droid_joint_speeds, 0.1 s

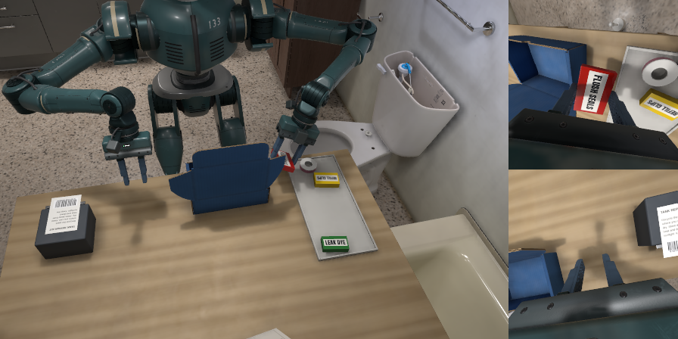R joints 78 52 -70 114 -110 92 60, 485 -218 143, 35 0 -94, -2 -100 0, 34. L joints 95 63 -100 114 -84 59 -141, 453 202 99, 19 -39 -90, 20 92 -35, 56. Torso joints 354. Base. Camera 1167 -98 924, -63 19 -75, 24 97 4

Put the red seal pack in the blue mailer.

[0.01, 0.00, 0.00, 0.00, 0.00, 0.01, 0.00, 0.69, 0.45, -1.25, -0.22, -0.49, 0.17, 0.70, 1.02, 0.53, -0.002, 0.000, 0.000, 0.00]
